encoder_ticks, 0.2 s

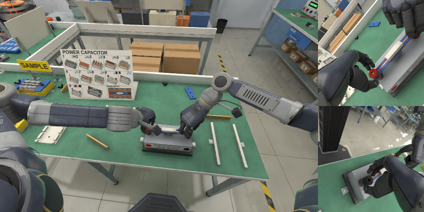R joints 38 82 -95 85 119 -79 -84, 412 -94 136, 0 -1 -100, -59 81 -1, 32, tips 15 23 125, 24 70 126, 6 70 125, -10 40 66, -22 39 60. L joints 45 85 -106 124 41 -66 75, 410 90 136, 0 0 -100, -95 31 0, 32, tips 15 -23 125, 24 -70 126, 6 -70 126, -10 -40 66, -22 -39 59. Torso joints 594. Base. Head 6 50. Camera 109 9 650, 64 7 -77, 11 -99 0
2480,2977,967,3012,3399,1150,1089,32,15,23,125,24,70,126,6,70,125,-10,40,66,-22,39,60,2559,3017,840,3459,2512,1303,2897,32,15,-23,125,24,-70,126,6,-70,126,-10,-40,66,-22,-39,59,594,0,0,2048,2120,2618

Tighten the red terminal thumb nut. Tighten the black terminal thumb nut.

2363,2984,967,2905,3401,984,842,32,14,22,125,24,70,126,6,71,125,-10,40,66,-22,39,60,2419,2944,879,3430,2475,998,3194,33,15,-23,125,24,-70,126,6,-70,126,-10,-40,66,-21,-39,58,594,0,0,2048,2119,2618
